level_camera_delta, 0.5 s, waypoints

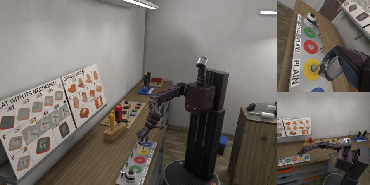R 57 751 1195, 0 100 0, -82 0 -58, 0, tips 14 29 90, 16 44 92, 5 37 54, -8 36 48, -18 35 44. Base. Camera 817, 1 32 95, 100 -4 0

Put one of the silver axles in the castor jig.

R500507500t501504498i501496498m500500500r500500500l501499501 B500500500
